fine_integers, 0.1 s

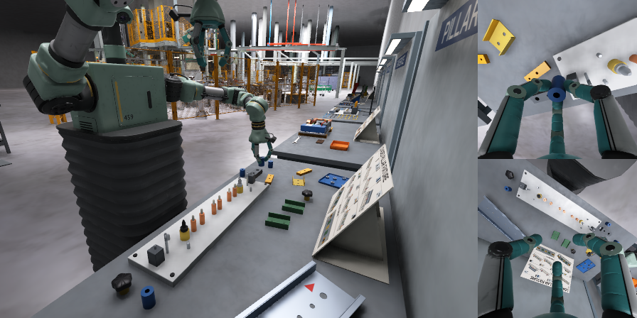R 378 47 539, 0 0 -100, 0 100 0, 57, tips 0 -36 146, 32 18 146, -32 18 146. L 411 385 143, 6 13 -99, 9 -99 -12, 21, tips 0 19 146, 17 -10 146, -15 -9 146. Base. Camera 801 -543 492, -45 83 -33, 88 48 1
37829,4739,53936,-1,-31390,32,5655,0,-3614,14624,3156,1804,14649,-3154,1804,14649,41137,38470,14255,-30101,-1308,-1007,2103,0,1927,14622,1682,-957,14624,-1462,-850,14647,0,0,0

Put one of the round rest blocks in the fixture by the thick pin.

37824,4731,53942,-2,-31391,8,5668,0,-3620,14629,3171,1819,14610,-3168,1819,14611,40878,31025,12567,-30032,-2295,-922,605,0,702,14042,154,-117,13826,66,88,13766,-8,11,2
